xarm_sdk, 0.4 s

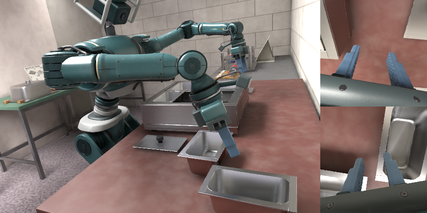R 572 -418 114, 35 4 -94, 26 -96 6, 34. L 536 339 148, 14 -6 -99, 23 97 -3, 48. Base. Camera 647 -927 383, -41 87 -29, 91 38 -14
right.set_servo_cartesian([571.6, -417.9, 113.6, 176.5, -20.1, 16.4])
right.set_gripper_position(266)
left.set_servo_cartesian([535.7, 338.6, 147.8, -178.3, 8.9, 167.1])
left.set_gripper_position(371)
base.move(0.0, 0.0, 0.0)

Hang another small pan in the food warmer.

right.set_servo_cartesian([628.7, -479.3, 99.5, 179.4, -25.2, -2.9])
left.set_servo_cartesian([515.0, 440.3, 95.2, -179.8, 2.1, 173.4])
base.move(0.1, 0.0, 0.0)
